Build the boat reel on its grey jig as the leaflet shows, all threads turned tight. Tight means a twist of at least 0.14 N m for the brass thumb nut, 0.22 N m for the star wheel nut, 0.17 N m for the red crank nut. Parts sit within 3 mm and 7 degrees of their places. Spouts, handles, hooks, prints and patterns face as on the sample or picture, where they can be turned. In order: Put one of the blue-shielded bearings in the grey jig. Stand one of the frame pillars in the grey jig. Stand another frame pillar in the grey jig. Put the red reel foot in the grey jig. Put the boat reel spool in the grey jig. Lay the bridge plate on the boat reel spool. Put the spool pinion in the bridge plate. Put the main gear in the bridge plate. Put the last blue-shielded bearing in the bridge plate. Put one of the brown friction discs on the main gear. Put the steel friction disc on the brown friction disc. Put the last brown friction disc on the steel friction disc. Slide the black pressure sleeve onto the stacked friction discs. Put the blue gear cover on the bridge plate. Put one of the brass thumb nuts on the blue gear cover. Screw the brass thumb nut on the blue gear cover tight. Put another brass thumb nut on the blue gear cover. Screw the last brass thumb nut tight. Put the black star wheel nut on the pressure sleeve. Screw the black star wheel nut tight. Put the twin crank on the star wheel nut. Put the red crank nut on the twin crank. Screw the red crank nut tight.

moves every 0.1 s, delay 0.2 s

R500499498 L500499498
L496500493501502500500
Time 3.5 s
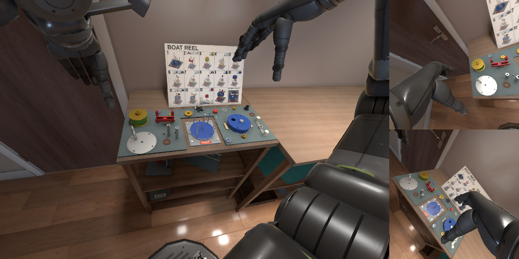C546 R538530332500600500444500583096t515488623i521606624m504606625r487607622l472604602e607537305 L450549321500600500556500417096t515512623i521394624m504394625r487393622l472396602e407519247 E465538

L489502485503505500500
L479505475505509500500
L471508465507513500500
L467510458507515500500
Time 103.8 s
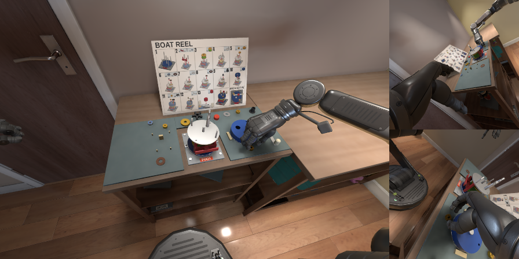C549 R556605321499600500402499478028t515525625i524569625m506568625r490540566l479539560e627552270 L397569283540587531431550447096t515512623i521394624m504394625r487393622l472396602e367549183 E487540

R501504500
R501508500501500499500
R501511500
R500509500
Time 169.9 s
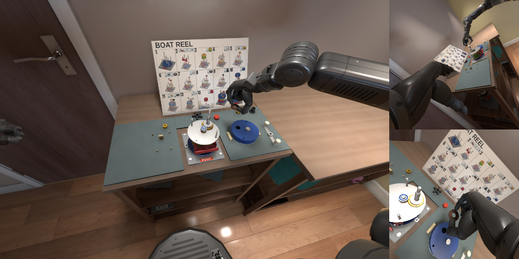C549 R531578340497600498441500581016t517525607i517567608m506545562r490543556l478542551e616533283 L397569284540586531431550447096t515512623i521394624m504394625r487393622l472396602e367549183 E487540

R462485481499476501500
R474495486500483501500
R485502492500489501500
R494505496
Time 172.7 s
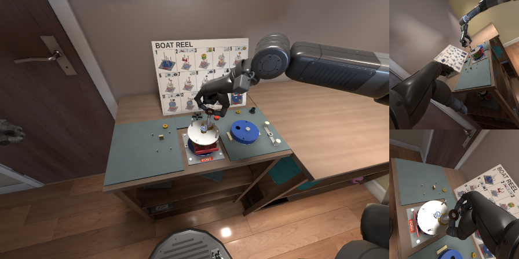C549 R514579332498600497416500554016t517525607i517567608m506545562r490543556l478542551e608531291 L397569284540586531431550447096t515512623i521394624m504394625r487393622l472396602e367549183 E487540

R501506500
R501505500e500500500
R501505499e501499499
R501504499e501499499
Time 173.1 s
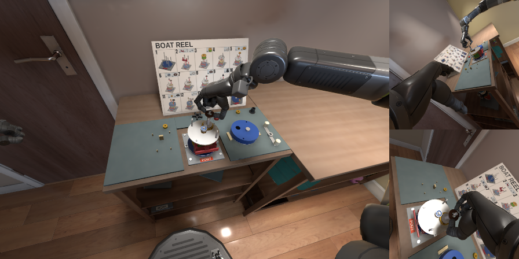C549 R514581332498600497416500554016t517525607i517567608m506545562r490543556l478542551e608532291 L397569284540586531431550447096t515512623i521394624m504394625r487393622l472396602e367549183 E487540

R501503499
Rt498505497
hold
hold
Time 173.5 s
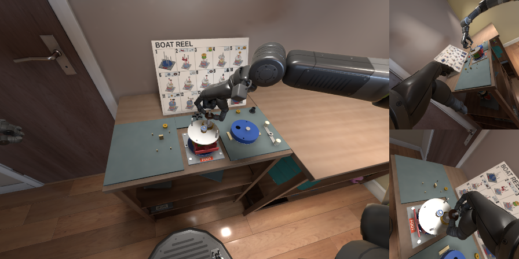C549 R514582332498600497416500554016t517525607i517567608m506545562r490543556l478542551e609532291 L397569283540586531431550447096t515512623i521394624m504394625r487393622l472396602e367549183 E487540

R501507500
R501514500
R501518500t500503498i501495498
R501516500t499501499i500497499m500500501r500500501l500499500
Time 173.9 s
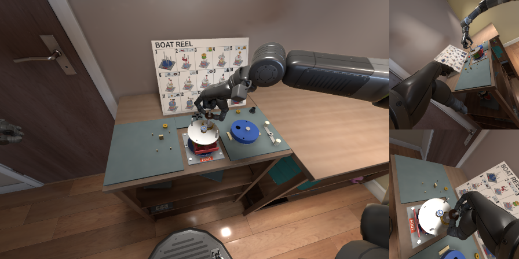C549 R514584332498600497416500554016t516525607i517567608m506545562r490543556l478542551e609533291 L397569283540586531431550447096t515512623i521394624m504394625r487393622l472396602e367549183 E487540

R501514499m500499502l501499501
R501510499i501496499m500499503r500500502
R501505499t500502498i501496498
Ri501495498m500501500
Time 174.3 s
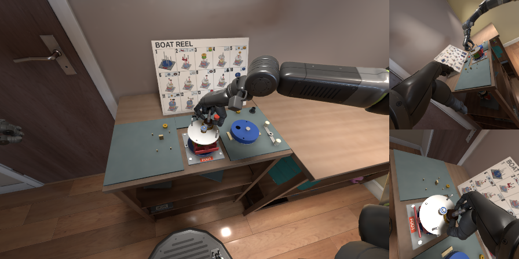C549 R514590332498600497416500554015t516526606i517567608m506545564r490542557l478541552e609535292 L397569283540586531431550447096t515512623i521394624m504394625r487393622l472396602e367549183 E487540

Rt500501499i500497499
Rm500500501l500500501
hold
hold
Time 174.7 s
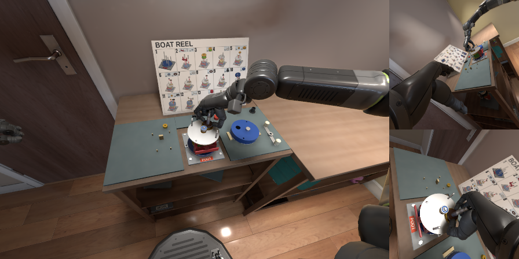C549 R514591332498600497416500554015t516526606i517567608m506545564r490542558l479541552e609535292 L397569283540586531431550447096t515512623i521394624m504394625r487393622l472396602e367549183 E487540

Ri500498499
Rt500499500i500499500m500500499
Ri500501500l500500499
Rt500498500i500502500
Rt500497500i500503500
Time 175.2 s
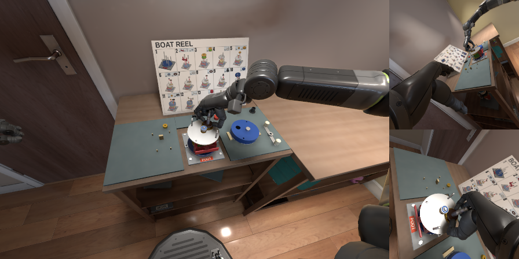C549 R514591332498600497416500554016t516525606i517567608m506544565r490543558l478541553e609535292 L397569283540586531431550447096t515512623i521394624m504394625r487393622l472396602e367549183 E487540

Ri500503500
Rt500499500
hold
R501494499
R501484499
R501472500e500487496
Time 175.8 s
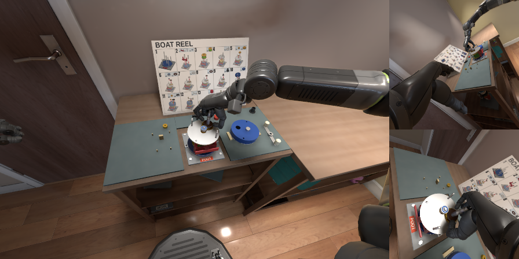C549 R514591332498600497416500554020t516522606i517571608m506544565r490542558l478541552e609535292 L397569283540586531431550447096t515512623i521394624m504394625r487393622l472396602e367549183 E487540

R500464500m500501500
R500465499i500501500m500500504r500500502l500500501
R501472499m500500506r500501503l501497503
R501483499m500499507r500498506l501497504
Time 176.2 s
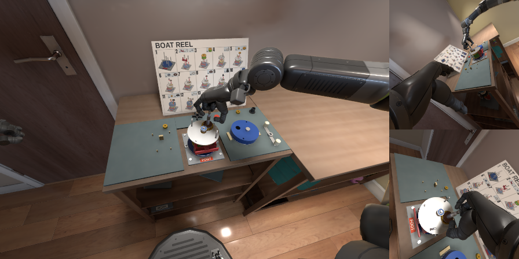C549 R514581332498600497416500554020t516522606i517571608m506545565r490542558l478541552e608531291 L397569284540586531431550447096t515512623i521394624m504394625r487393622l472396602e367549183 E487540

R501491500m500499505l500499503
Rr500499502l500500502
Rm500500502r500500502l501500502
Rl501500502
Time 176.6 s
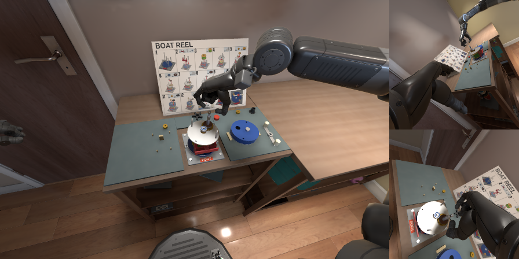C549 R514575332498600497416500554020t516522606i517571608m506544573r490541564l478539556e608530291 L397569284540586531431550447096t515512623i521394624m504394625r487393622l472396602e367549183 E487540

hold
Rt501498504i499504505m500500504
Rt501490513i500514514m499505522
Rt502477517i503526516m498528544
Rt498470512i506527509m498551543r500499501l500500501
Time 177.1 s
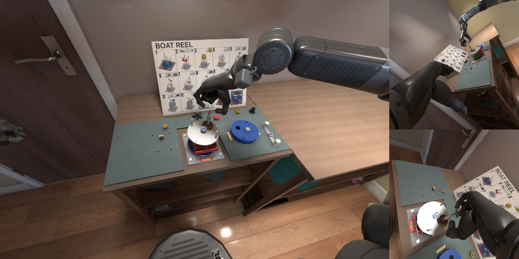C549 R514575332498600497416500554033t517516616i516582620m506545590r490541565l479539558e608530291 L397569284540586531431550447096t515512623i521394624m504394625r487393622l472396602e367549183 E487540

Rt499477504m499551526
Rt498489499i504507499m503536506l500500501
Rt499496499m502517500
hold
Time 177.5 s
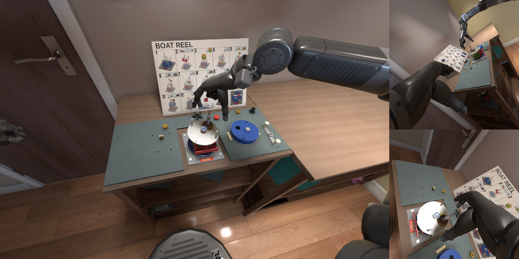C549 R514575332498600497416500554096t516489623i523606624m505602625r490540566l479539559e608530291 L397569284540586531431550447096t515512623i521394624m504394625r487393622l472396602e367549183 E487540

hold
R503487501500499500500t500502501i500497501m500496500
R507476504t500508501i500492501m500490500
R518469512501499500500t500511501i500489501m500488500
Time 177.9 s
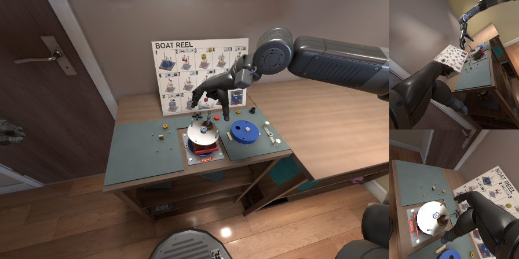C549 R514574332498600497416500554096t515488623i523605624m506605625r490540566l479539559e608529291 L397569284540586531431550447096t515512623i521394624m504394625r487393622l472396602e367549183 E487540

R530475520t500513501i500488500m500488500
R542488530501499500500i500489500m500488500e513508490
R548503535i500489500m500488500e513512491
R550516536501499499500t499503498i500489500m500488500e512516493
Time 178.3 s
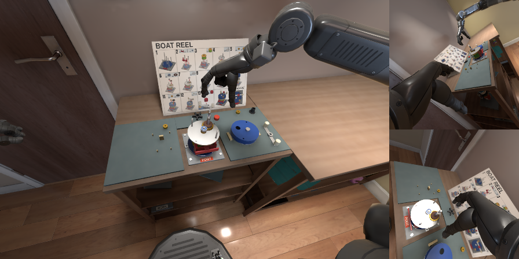C549 R524565339498600498415499553072t516503626i523590626m506589625r490540566l479539559e611530288 L397569284540586531432550447096t515512623i521394624m504394625r487393622l472396602e367549183 E487540

R549522535501499499500t500508499i500489500m500488500e510517495
R546526533501498499500t500511500i500488500m500488500e507515497
R546528533t500512500i500489500m500495500e504513500
R545531533t500511500i500494500m500495500
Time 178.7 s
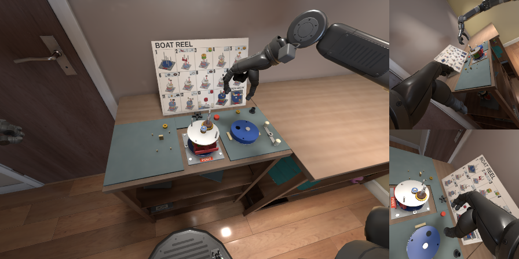C549 R542572353499600498414500551049t515510624i523575626m506574625r490540566l479539559e615536285 L397569284540586531431550447096t515512623i521394624m504394625r487393622l472396602e367549183 E487540

R544533532501499500500t500511500i500497500
R542535531t500501500i500497500
R541536530501498499500t500506499i500495499m500495499r500501498l500500499
R536536526t500503500i501500500m500499500r500501500l500500501
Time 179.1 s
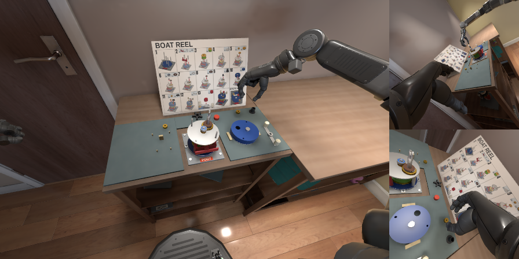C549 R561587367499600499413500550032t515521624i523568626m506569625r490540566l479539559e615542287 L397569284540587531431550447096t515512623i521394624m504394625r487393622l472396602e367549183 E487540

R532535523502499499500t500506499i500499499m500498499r500500499l500501500
R521529516t500501500i500502500m500502500r500500501l500500501e493508509
R513521509e496505504
R505511502
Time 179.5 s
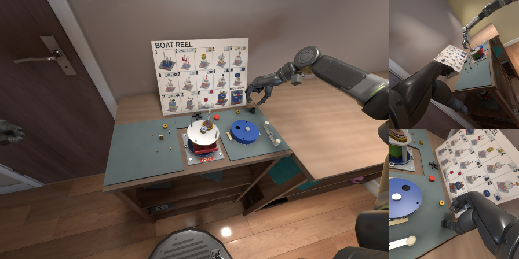C549 R572599374500600500413500549025t515526624i523566625m506567624r490540566l479539559e612547291 L397569284540587531431550447096t515512623i521394624m504394625r487393622l472396602e367549183 E487540

hold
R500500499
hold
hold
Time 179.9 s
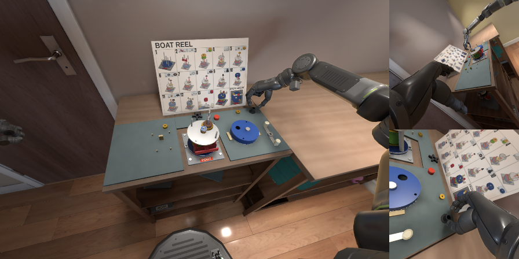C549 R573602375500600500413500549027t515526624i523568625m506568625r490541566l478539560e612548291 L397569284540587531431550447096t515512623i521394624m504394625r487393622l472396602e367549183 E487540

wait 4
R499498499
hold
hold
hold
R501505499
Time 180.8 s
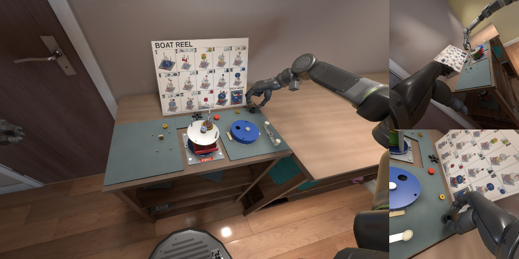C549 R573602375500600500413500549027t515526624i523568625m506568625r490541566l478539560e612548291 L397569284540587531431550447096t515512623i521394624m504394625r487393622l472396602e367549183 E487540

R501512498
R501516498
R500513499
R500507499
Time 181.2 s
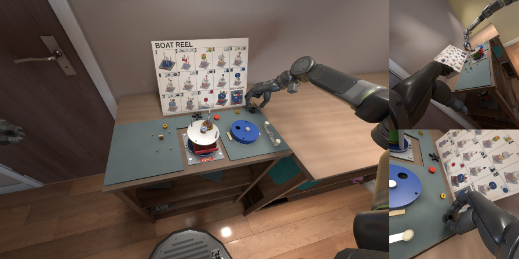C549 R573606375500600500413500549027t515526624i523568625m506568625r490541566l478539560e612549291 L397569284540587531431550447096t515512623i521394624m504394625r487393622l472396602e367549183 E487540

hold
hold
Rt500502500i500498500m500498500
Rt500504500i500496500m500496500
R501499500
